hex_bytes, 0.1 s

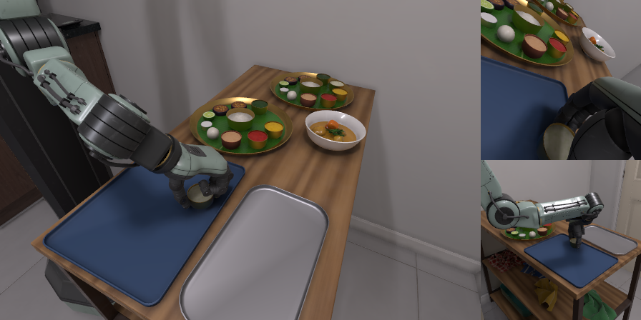R -70 426 375, 0 100 0, 81 0 59, 49, tips 20 21 149, 31 89 150, 8 89 150, -13 49 76. Base. Camera 456, 2 65 76, 100 -4 0

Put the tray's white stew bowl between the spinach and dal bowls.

81482378A800800800B398008008008008008008008008008008007F3800800800
